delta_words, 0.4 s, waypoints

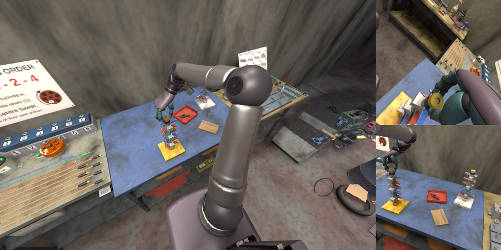R -110 484 479, 0 100 0, -79 0 -62, 25, tips 15 26 124, 24 65 126, 7 66 125, -10 40 60, -21 40 55. Base. Head -19 48. Camera 1638, 0 75 66, 100 0 0

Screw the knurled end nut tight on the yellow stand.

R down 1 away 1 cw 60 close 15t502521494i498490497m499489496r500501497l500500497 B500500500 E500500
